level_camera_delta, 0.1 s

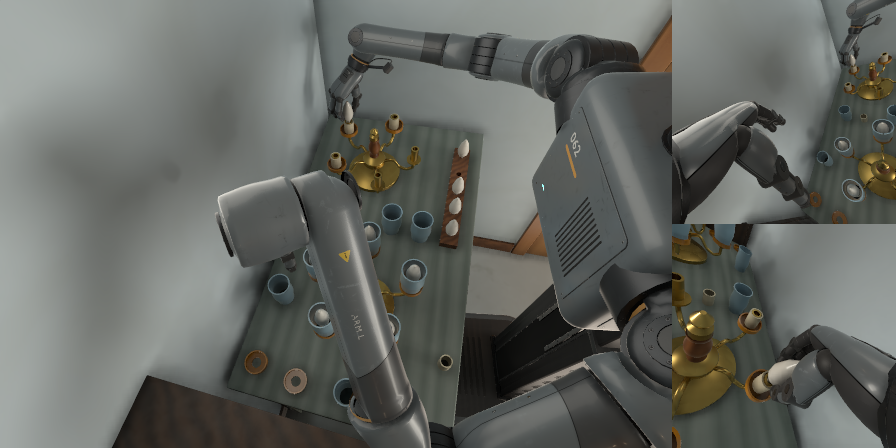R -36 842 910, 0 100 1, -83 1 -56, 31, tips 16 23 124, 26 70 125, 6 70 125, -13 40 66. L -142 494 284, 0 100 1, 55 1 -83, 96, tips 17 13 122, 29 -106 123, 6 -107 125, -13 -40 67. Base. Camera 1018, -7 86 51, 100 8 0

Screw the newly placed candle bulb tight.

R501499500500515501481t501503499i500499499m500499499r500500500 L501500500t500500500r500500500 B500500500
